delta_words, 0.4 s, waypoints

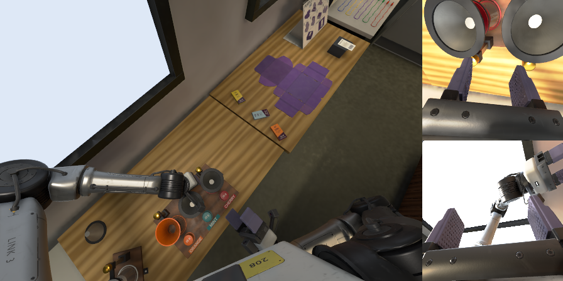R 82 530 -33, -68 -18 71, -30 95 -5, 94. L -84 684 71, 22 97 11, -80 24 -55, 55. Base. Head -20 69. Camera 962, 0 93 36, 100 0 0

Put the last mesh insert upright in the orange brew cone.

R right 0 L left 83 down 17 near 34 tipnear 1 ccw 26 open 38 B500500500 E501500
